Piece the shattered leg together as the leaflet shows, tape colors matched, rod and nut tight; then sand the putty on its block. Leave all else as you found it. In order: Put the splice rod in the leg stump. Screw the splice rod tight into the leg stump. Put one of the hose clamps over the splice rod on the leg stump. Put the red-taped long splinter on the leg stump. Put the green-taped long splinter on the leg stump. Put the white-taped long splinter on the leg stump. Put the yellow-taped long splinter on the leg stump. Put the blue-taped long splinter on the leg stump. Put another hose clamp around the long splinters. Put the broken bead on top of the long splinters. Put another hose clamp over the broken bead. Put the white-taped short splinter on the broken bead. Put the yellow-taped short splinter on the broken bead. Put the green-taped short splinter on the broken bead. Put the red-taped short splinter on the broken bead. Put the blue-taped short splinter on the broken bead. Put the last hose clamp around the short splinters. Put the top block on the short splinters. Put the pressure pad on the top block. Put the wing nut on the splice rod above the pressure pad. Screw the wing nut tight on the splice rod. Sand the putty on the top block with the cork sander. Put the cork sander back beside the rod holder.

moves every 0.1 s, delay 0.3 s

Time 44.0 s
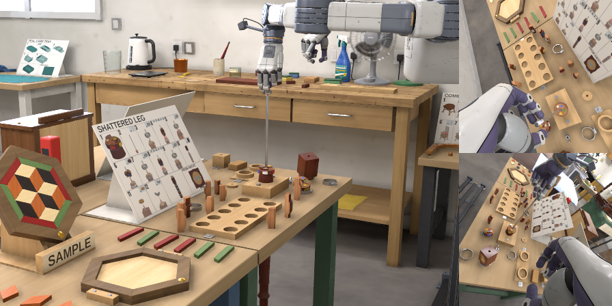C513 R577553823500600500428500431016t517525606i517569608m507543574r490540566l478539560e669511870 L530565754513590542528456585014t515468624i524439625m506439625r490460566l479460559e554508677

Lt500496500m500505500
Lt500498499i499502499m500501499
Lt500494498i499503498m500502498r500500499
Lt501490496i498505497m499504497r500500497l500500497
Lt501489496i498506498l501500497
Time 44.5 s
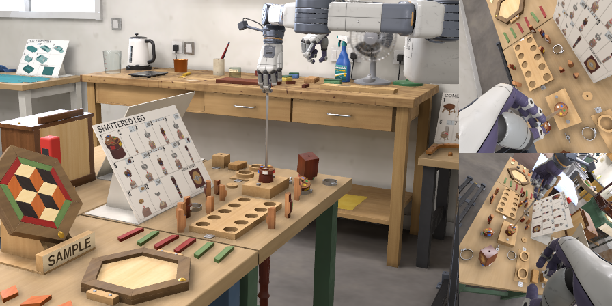C513 R577553823500600500428500431016t517525606i517569608m507543574r490540566l478539560e669511870 L530565754513590542528456585001t515462625i524446626m506446626r490460566l479460559e554508677

L500500500500507500500m500505498r500500497e500495500
L499500500500518500500r500500497l501499498
L498500500500533499500r500500497l500500498
L498500501500546499500r500500497l500500498
L497500502500554500500r500500497l500500498e500498493
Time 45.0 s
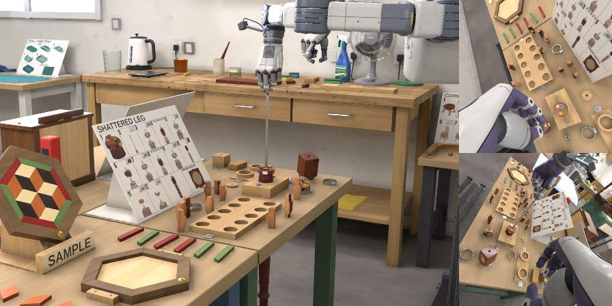C513 R577553823500600500428500431016t517525606i517569608m507543574r490540566l478539560e669511870 L530565754515590541531456584000t515459623i523447625m506448624r490460563l479460556e554507677

L498500503500557500500
L498500503500558500500i499505498r500499498l500499498
L499500504501557500500e500502495
L500500504501557500500e500500497
L500500504500557500500i499505498r499499499l500499499
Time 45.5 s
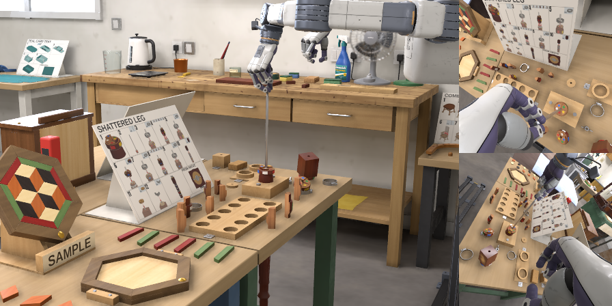C513 R577553823500600500428500431016t517525606i517569608m507543574r490540566l478539560e669511870 L530565754540590517582456537000t515460623i523447625m506449624r491460559l479460553e554506675

L501500504500557500500
L502500504501558500500
L503500504501558500500r500499499e499506505
Re499501500 L503499503500557500500e500504507
L504500503500557500500
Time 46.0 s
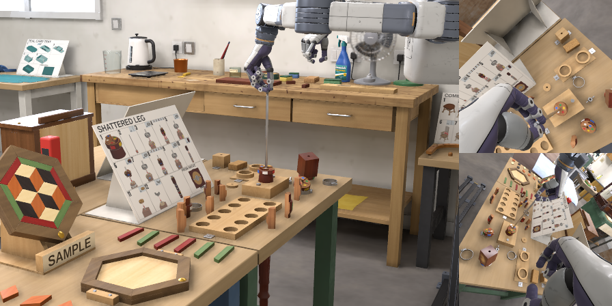C513 R577553823500600500428500431016t517525606i517569608m507543574r490540566l478539560e669511870 L530565754536590475574456449000t515460624i524448625m506449624r490459557l478458551e554508674

L504500502500556500500
L505499501500557500500e500504510
L505499500500558499500e500500511
L505500500499558499500
L504500499499557500500
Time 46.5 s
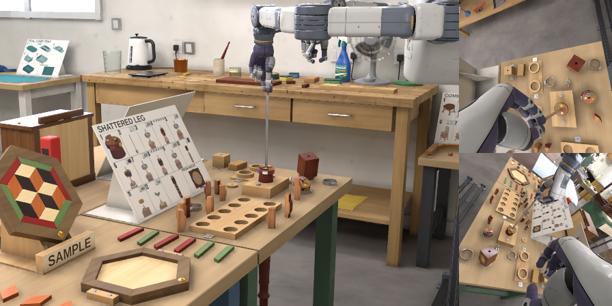C513 R577553823500600500428500431016t517525606i517569608m507543574r490540566l478539560e669511870 L530565754497590456496456410000t515460624i524448625m506449624r490458556l478458551e554512677

L504499498500558500500
L504499498500557499500e501500505
Re500499499 L503500497499557499500e501496506
L502500497499557500500
L502499497499558500500
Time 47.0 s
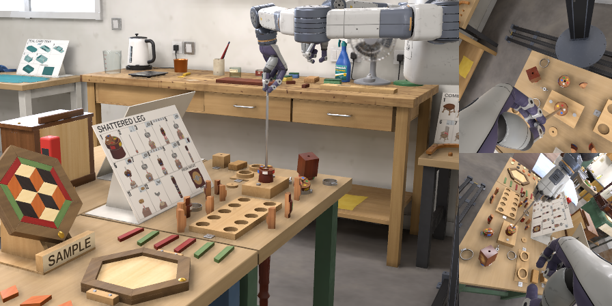C513 R577553823500600500428500431016t517525606i517569608m507543574r490540566l478539560e669511870 L530565754461590480421456458000t515460624i524448625m506449624r490458556l478458551e554513681

L500499497499558500500e500495500
L500500497499550500500
L500499498499539500500
L501499498499524500500
L501500499499511500500
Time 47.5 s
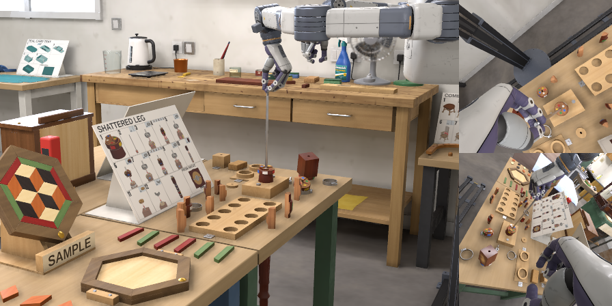C513 R577553823500600500428500431016t517525606i517569608m507543574r490540566l478539560e669511870 L530565754462590523422456545000t516460624i524448625m506449624r490458556l478458551e554512682

hold
hold
Lr500499500
Lt500495498i499501499m500499500r500500501l500501501
Lt500503500i500495500m500493501r500501506l501501503
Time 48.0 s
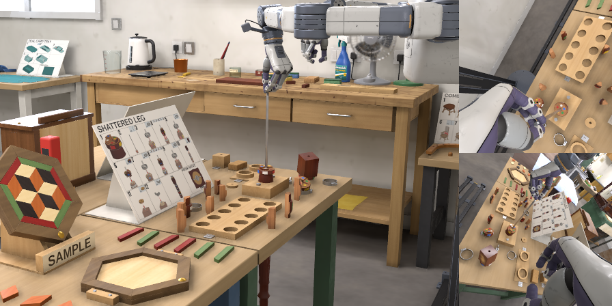C513 R577553823500600500428500431016t517525606i517569608m507543574r490540566l478539560e669511870 L530565754474590535446456572000t516460624i524448625m506449624r490458556l478458551e554511681

Lt499508501i501491501m500489502l501503506
Lt499508501i501491501m500489502r500501504l501502507
Lt500506501i500492501m500493501r500502504
Li499497500m500498500
Li499500500r500500502l500500501
L500500500500498500500m500501500r500499501
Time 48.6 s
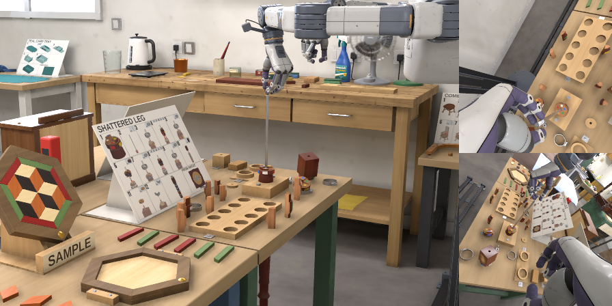C513 R577553823500600500428500431016t517525606i517569608m507543574r490540566l478539560e669511870 L530565754474590535446456572014t515467624i525439626m506438626r490459562l479461558e554511681

L501500500500487500500r500499501
L501500501500474500500e500499502
L502500502500460500500r500500501
L501499503500450501500
L501500504500445501500
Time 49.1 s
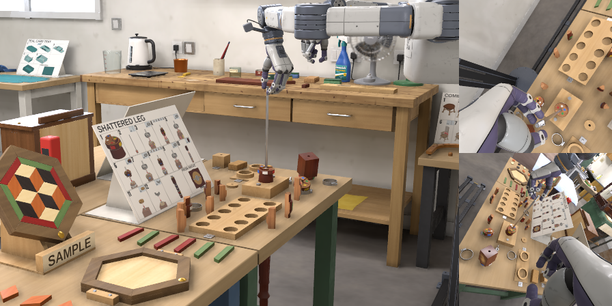C513 R577553823500600500428500431016t517525606i517569608m507543574r490540566l478539560e669511870 L530565754470590531437457564016t515469625i524438626m506438626r490460565l479461559e554511681

L501500504500443500500e500501500
L500500504501443500500
L499499503501443500500
L498500503500443500500
L497500502500443500500e499497494
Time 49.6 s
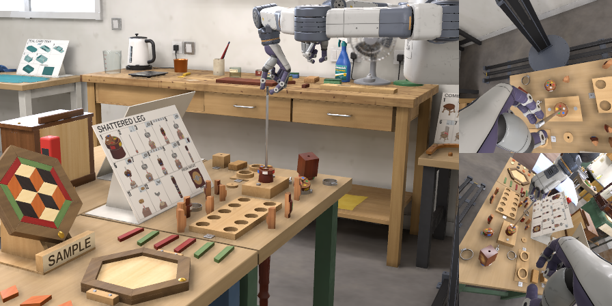C513 R577553823500600500428500431016t517525606i517569608m507543574r490540566l478539560e669511870 L530565755456590494411456489016t515469625i524438626m506438626r490460566l479461559e555513683

L497500502500443500500
L497500501500443501500
L498501501500443501500
L497500500501443501500e499493489
L496500500501443500500
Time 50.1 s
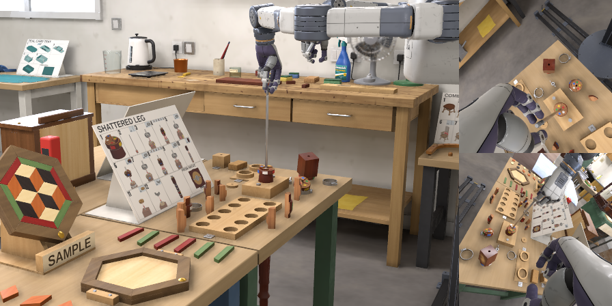C513 R577553823500600500428500431016t517525606i517569608m507543574r490540566l478539560e669511870 L530565754482590460463456418016t515469625i524438626m506438626r490460566l479461559e554512680

L496500499500443500500
L497500498500443500500e500493493
L498500498500442500500
L498500498500443500500
L498500497500443500500e500494499
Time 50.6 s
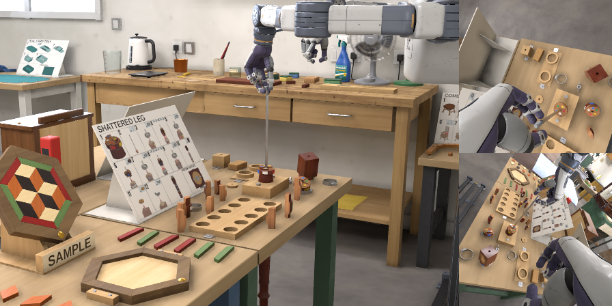C513 R577553823500600500428500431016t517525606i517569608m507543574r490540566l478539560e669511870 L530565754525590463550456426016t515469625i524438626m506438626r490460566l479461559e554510675

Re499502499 L499499496500443501500
L500500496500443501500e500493503
L501500497500443500500
L501499497500443500500
L502500497500442500500
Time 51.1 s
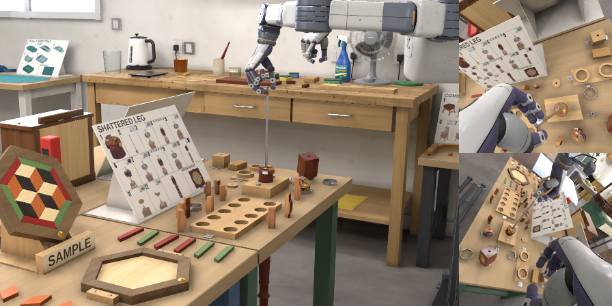C513 R577553823500600500428500431016t517525606i517569608m507543574r490540566l478539560e669510870 L530565754543590503590457505016t515469625i524438626m506438626r490460566l479461559e554507673

L503500498500446499500e500500509
L502500499500456499500
L501500499500468500500
L501500500500484500500
L501500500500494500500
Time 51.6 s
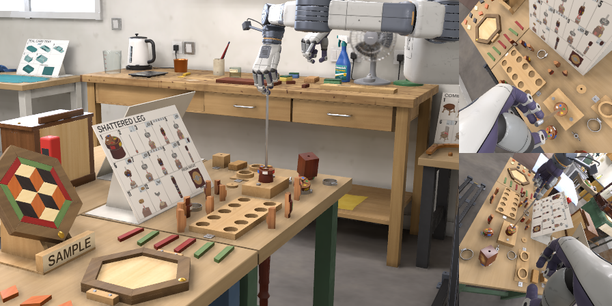C513 R577553823500600500428500431016t517525606i517569608m507543574r490540566l478539560e669511870 L530565754522590538545456578016t515469625i524438626m506438626r490460566l479461559e554507676

hold
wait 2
Lt500494500i500506500m500506500
hold
Lt500494500i500507500m500506500
Lt500494499i500507499m500506499
